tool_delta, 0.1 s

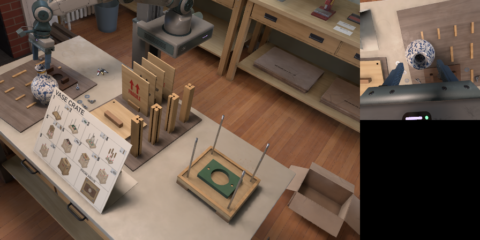R -499 864 1170, -13 98 -15, -77 -1 63, 75. Base. Camera 1095, 9 70 71, 99 -13 0

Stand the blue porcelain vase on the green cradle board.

R498500531 B500500500
